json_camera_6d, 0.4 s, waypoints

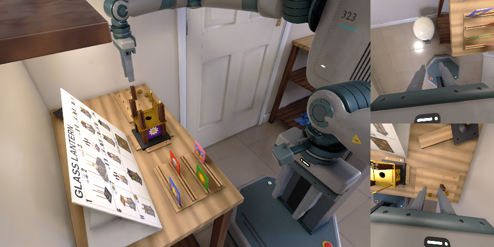R -234 -198 927, 0 76 66, -51 -56 65, 36. L 227 172 486, 1 75 66, -50 -57 65, 46. Base. Camera 630, -1 -75 -66
{"right": {"position": [-0.234, -0.198, 0.927], "rotation": [-0.860, 0.334, -0.386, -0.510, -0.564, 0.649], "gripper": 0.036}, "left": {"position": [0.227, 0.172, 0.486], "rotation": [-0.864, 0.337, -0.373, -0.503, -0.565, 0.654], "gripper": 0.046}, "base": [0.000, 0.000, 0.000]}

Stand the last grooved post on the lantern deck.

{"right": {"position": [-0.247, -0.203, 1.000], "rotation": [-0.864, 0.332, -0.378, -0.503, -0.572, 0.648], "gripper": 0.036}, "left": {"position": [0.226, 0.172, 0.486], "rotation": [-0.865, 0.337, -0.373, -0.502, -0.565, 0.654], "gripper": 0.046}, "base": [0.000, 0.000, 0.000]}
